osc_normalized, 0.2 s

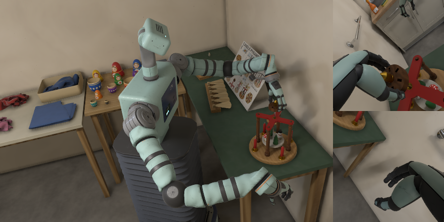R 574 -273 942, 0 0 -100, 72 70 0, 35, tips 12 15 104, 18 63 106, 4 63 105. L 537 151 1067, -2 -1 -100, -64 77 0, 51, tips 13 -7 105, 18 -71 105, 3 -71 105. Base. Camera 548 -1029 1897, -35 74 -57, 93 32 -16

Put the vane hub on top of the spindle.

[0.000, 0.000, 0.000, 0.000, 0.000, 0.000, 0.13, 0.000, 0.000, 0.000, 0.000, 0.000, 0.000, 0.000, 0.000, 0.000, -0.008, -0.005, -0.052, 0.000, 0.000, 0.000, 0.08, 0.008, -0.001, -0.004, 0.000, 0.000, 0.000, 0.000, 0.000, 0.000, 0.000, 0.000, 0.000]
